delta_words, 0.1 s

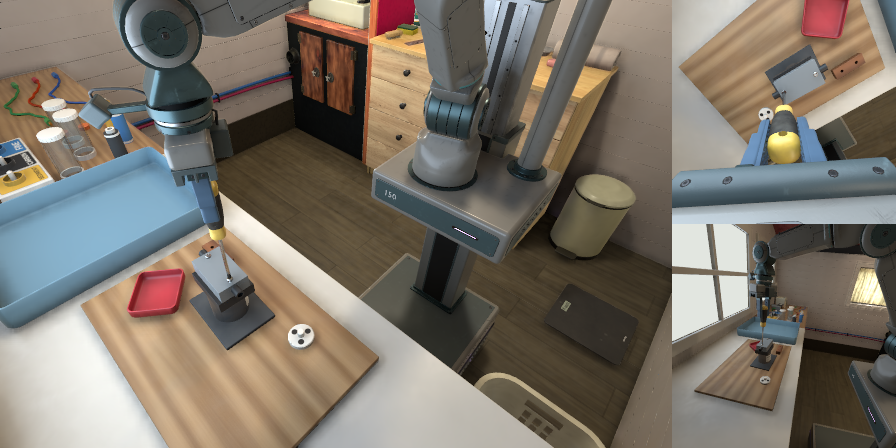R -173 325 398, 0 100 -1, -30 1 95, 29. Camera 616, 0 67 74, 100 0 0

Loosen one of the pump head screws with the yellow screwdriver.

R left 1 down 1 tipaway 0 close 9
